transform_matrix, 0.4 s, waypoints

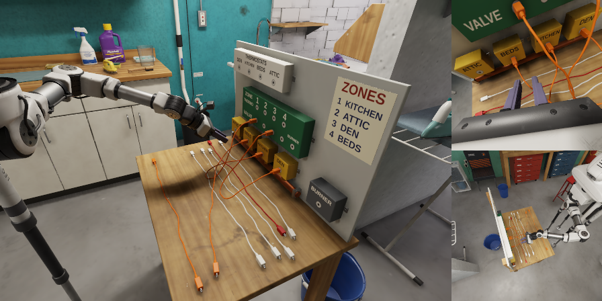R 824 154 132, 76 -13 -64, -18 -98 -1, 22. Base. Camera 494 -615 585, 34 78 -52, 91 -40 0
matrix: 0.628 -0.179 0.757 0.824 -0.121 -0.984 -0.133 0.154 0.769 -0.008 -0.639 0.132; gripper: 0.022
base: 0.000 0.000 0.000

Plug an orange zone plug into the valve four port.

matrix: 0.507 -0.613 0.606 0.707 -0.401 -0.790 -0.465 0.081 0.763 -0.007 -0.646 0.167; gripper: 0.021
